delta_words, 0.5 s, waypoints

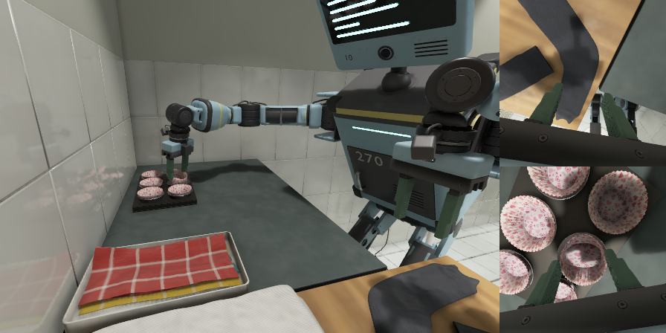R -255 290 814, -11 99 6, 43 0 90, 61. L 286 195 344, 0 100 0, -43 0 90, 55. Base. Camera 357, 1 30 95, 100 -3 0

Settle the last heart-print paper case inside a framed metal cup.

R left 1 down 13 near 1 B500500500
